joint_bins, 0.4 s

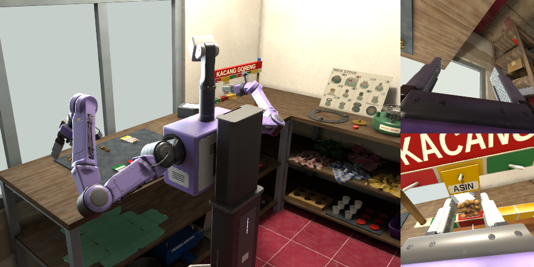R joints 152 113 57 77 97 47 -56, 498 -739 1004, 98 -9 -18, -9 -100 1, 50. L joints 155 106 72 132 -33 -150 104, 356 444 1031, 47 17 -87, -34 94 0, 94. Torso joints 612. Base. Camera -858 1111 1621, 60 -71 -37, -76 -65 1

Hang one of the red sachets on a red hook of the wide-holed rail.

124 132 136 133 123 132 129 165 128 128 128 128 128 128 128 255 128 128 128 128
